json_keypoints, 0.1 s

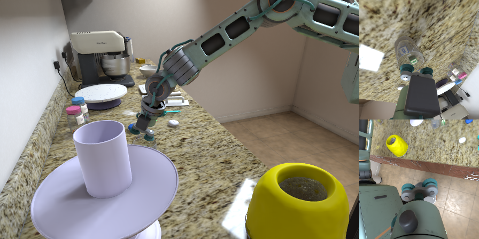R 377 -16 1336, 2 63 -77, 94 -28 -21, 40. L 702 512 1028, 41 7 -91, 89 16 42, 40. Camera 313 994 1384, 41 -80 -44, -89 -45 -2
{"right": {"points": [374.5, -92.1, 1428.3, 348.8, -7.6, 1341.8, 405.0, -24.6, 1329.3]}, "left": {"points": [652.4, 503.1, 1137.4, 728.4, 516.9, 1040.7, 674.7, 507.1, 1015.8]}}

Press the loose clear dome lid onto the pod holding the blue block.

{"right": {"points": [376.5, -90.8, 1428.4, 350.6, -6.4, 1341.8, 406.8, -23.3, 1329.3]}, "left": {"points": [641.1, 501.2, 1149.7, 719.6, 515.2, 1055.2, 666.6, 505.5, 1028.7]}}
